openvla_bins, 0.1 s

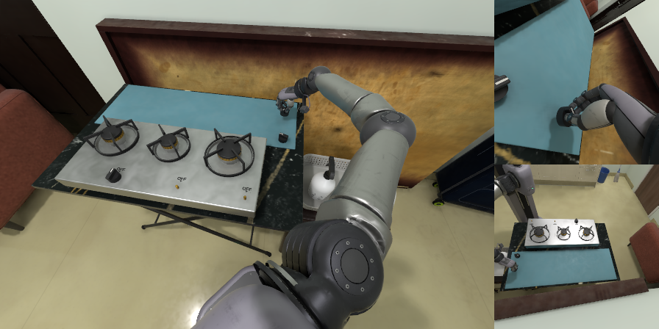R 150 -220 777, 11 41 91, -86 -42 30, 7, tips 13 32 105, 18 52 105, 3 50 105, -11 47 102. Base. Head -40 55. Camera 1293, 0 -57 -82

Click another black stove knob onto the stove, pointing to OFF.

122 127 116 128 136 139 0 128 128 128 128 128 128 128 128 128 128 128 128 128 128 128 128 128
